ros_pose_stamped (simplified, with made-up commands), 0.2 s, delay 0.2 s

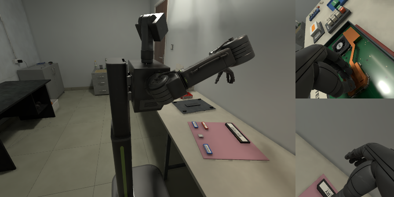R 568 25 317, 0 0 -100, 100 0 0, 81, tips 13 -10 103, 18 89 104, 3 90 105, -11 90 102, -24 88 86. L 413 680 39, -1 0 -100, -3 -100 0, 10, tips 13 -28 104, 20 -50 105, 5 -51 105, -8 -34 55, -18 -33 50. Base. Camera -105 -691 572, 21 89 -41, 97 -22 1
right_pose: {position: {x: 0.5681, y: 0.0246, z: 0.3171}, orientation: {x: -0.707, y: -0.707, z: 0.001, w: 0.000}}
right_gripper: {position: 0.0806}
right_thumb: {thumb_x: 0.0125, thumb_y: -0.0104, thumb_z: 0.1033}
right_index: {index_x: 0.0177, index_y: 0.0890, index_z: 0.1043}
right_middle: {middle_x: 0.0033, middle_y: 0.0896, middle_z: 0.1053}
right_ring: {ring_x: -0.0105, ring_y: 0.0899, ring_z: 0.1022}
right_little: {little_x: -0.0237, little_y: 0.0878, little_z: 0.0858}
left_pose: {position: {x: 0.4127, y: 0.6799, z: 0.0390}, orientation: {x: 1.000, y: -0.013, z: -0.003, w: 0.002}}
left_gripper: {position: 0.0100}
left_thumb: {thumb_x: 0.0131, thumb_y: -0.0281, thumb_z: 0.1037}
left_index: {index_x: 0.0197, index_y: -0.0502, index_z: 0.1048}
left_middle: {middle_x: 0.0053, middle_y: -0.0513, middle_z: 0.1046}
left_ring: {ring_x: -0.0083, ring_y: -0.0340, ring_z: 0.0555}
left_little: {little_x: -0.0177, little_y: -0.0327, little_z: 0.0499}
base: {forward: 0.0000, left: 0.0000, turn_left: 0.000}

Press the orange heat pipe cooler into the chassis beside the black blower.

right_pose: {position: {x: 0.5676, y: 0.0240, z: 0.3173}, orientation: {x: -0.707, y: -0.707, z: 0.001, w: 0.000}}
left_pose: {position: {x: 0.4129, y: 0.6791, z: 0.0275}, orientation: {x: 1.000, y: -0.013, z: -0.002, w: 0.002}}
left_gripper: {position: 0.0000}
left_thumb: {thumb_x: 0.0140, thumb_y: -0.0401, thumb_z: 0.0996}
left_index: {index_x: 0.0187, index_y: -0.0445, index_z: 0.1026}
left_middle: {middle_x: 0.0053, middle_y: -0.0454, middle_z: 0.1026}
left_ring: {ring_x: -0.0083, ring_y: -0.0340, ring_z: 0.0535}
left_little: {little_x: -0.0177, little_y: -0.0327, little_z: 0.0479}
